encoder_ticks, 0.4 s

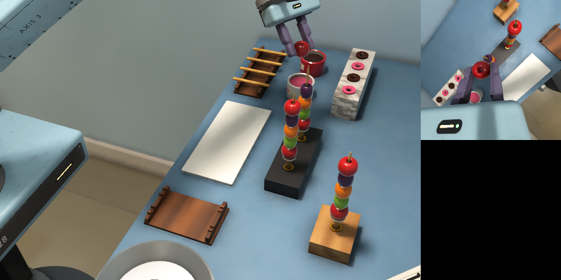R joints -37 52 32 72 -97 97 -89, 542 425 245, 54 -40 -74, -59 -80 0, 30. Torso joints 531. Camera 739 -334 740, -33 66 -68, 91 40 -5
1630,2644,2407,2866,941,3149,1033,30,531

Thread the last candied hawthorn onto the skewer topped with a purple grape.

1654,2655,2404,2868,940,3119,1039,25,531
